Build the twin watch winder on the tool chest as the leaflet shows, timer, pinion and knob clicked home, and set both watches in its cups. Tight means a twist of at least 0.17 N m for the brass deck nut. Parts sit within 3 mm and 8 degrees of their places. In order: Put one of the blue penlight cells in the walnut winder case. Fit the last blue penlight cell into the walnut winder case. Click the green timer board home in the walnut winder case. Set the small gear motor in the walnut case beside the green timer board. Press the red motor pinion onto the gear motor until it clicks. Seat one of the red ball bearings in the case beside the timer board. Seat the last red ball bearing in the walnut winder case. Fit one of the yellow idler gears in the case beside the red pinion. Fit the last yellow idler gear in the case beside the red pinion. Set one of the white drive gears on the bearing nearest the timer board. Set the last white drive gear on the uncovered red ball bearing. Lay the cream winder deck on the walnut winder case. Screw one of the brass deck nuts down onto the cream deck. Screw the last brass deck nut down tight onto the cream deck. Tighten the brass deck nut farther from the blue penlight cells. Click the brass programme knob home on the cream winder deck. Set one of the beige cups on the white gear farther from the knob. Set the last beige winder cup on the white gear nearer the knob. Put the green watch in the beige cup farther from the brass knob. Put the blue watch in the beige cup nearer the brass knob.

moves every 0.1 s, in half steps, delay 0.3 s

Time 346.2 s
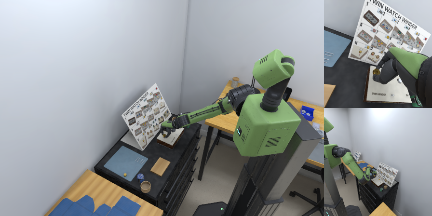C540 R507785520487599495430494571009t515530624i516563626m507545562r490543555e601729530

R563506537507512490500
R567510542508514488500
R564512539508514488500
R545518528505510491500
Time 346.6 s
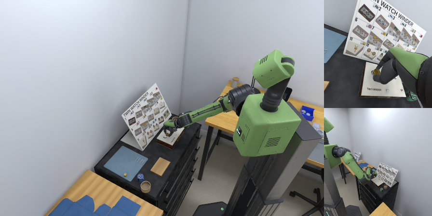C540 R514786524490599498433495574009t514530624i515563626m507545562r490543555e604725533

R527522516502506495500
R512516508
hold
R502500499500500500500t502510497
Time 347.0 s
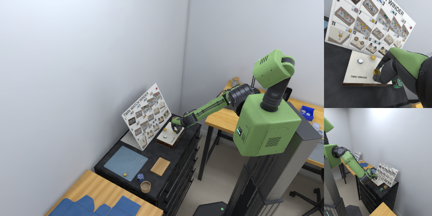C540 R528789532498600503440497580009t514530624i515563626m507545562r490543555e609718539

hold
R499500498
R499506498499500498500
R499512498499498498500
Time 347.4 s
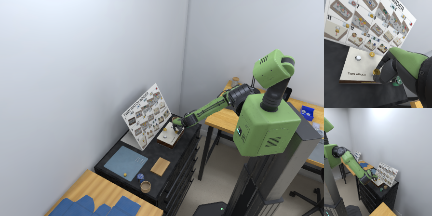C540 R529791533499600503441497581009t514530624i515563626m507545562r490543555e609718539

R499514498
R499512498497498499500
hold
R500500500500500500500
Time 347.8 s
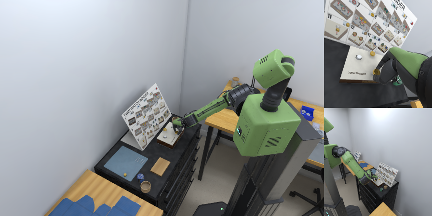C540 R529792533500600502440498580009t515529624i515563626m507545562r490543555e610719538

hold
hold
R500508500
R500516500497498499500
